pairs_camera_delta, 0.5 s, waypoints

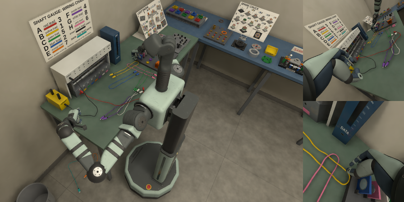R -156 -379 1798, -17 69 70, -75 -56 36, 1, tips 13 29 104, 13 50 105, 5 37 62, -8 34 55. L -411 94 1163, 10 28 96, 18 94 -29, 14, tips 14 -21 90, 14 -58 92, 5 -37 62, -8 -34 56. Base. Camera 2106, 8 -61 -79

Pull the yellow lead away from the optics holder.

R: position x=-5 y=+5 z=+6 grip=+5 thumb thumb_x=+0 thumb_y=-3 thumb_z=+0 index index_x=+0 index_y=+3 index_z=+1 middle middle_x=+1 middle_y=-1 middle_z=+0 ring ring_x=+0 ring_y=+1 ring_z=+1 | L: position x=+0 y=+0 z=+0 grip=+1 thumb thumb_x=+0 thumb_y=+0 thumb_z=+0 index index_x=+0 index_y=+0 index_z=+0 middle middle_x=+0 middle_y=+0 middle_z=+0 ring ring_x=+0 ring_y=+0 ring_z=+0
